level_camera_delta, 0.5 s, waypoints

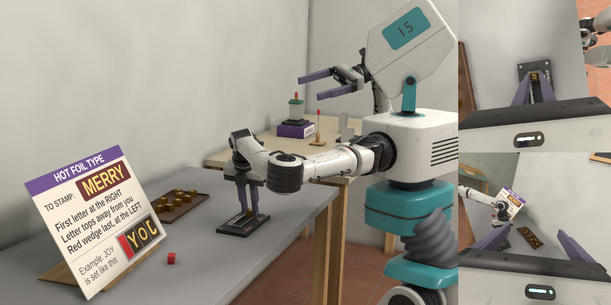R 275 245 1944, -93 22 -30, -35 -26 90, 128. L 71 604 1743, 12 93 34, 90 4 -44, 25. Base. Camera 644, 0 23 97, 100 -1 0

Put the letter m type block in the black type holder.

R500500500 L500501501500500500514 B500500500
